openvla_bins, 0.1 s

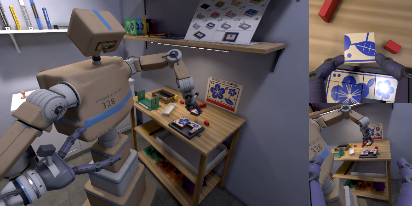R -162 117 425, 55 -33 77, 80 46 -37, 126, tips 0 -74 146, 0 74 147. L 284 66 1046, 38 54 75, 74 31 -60, 48, tips 0 32 145, 0 -33 146. Base. Camera 634, -1 -89 -46

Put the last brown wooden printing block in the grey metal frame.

128 128 128 128 128 128 255 128 128 128 128 128 128 125 130 125 128 129 129 67 128 128 128 128 128 128 128 128 128
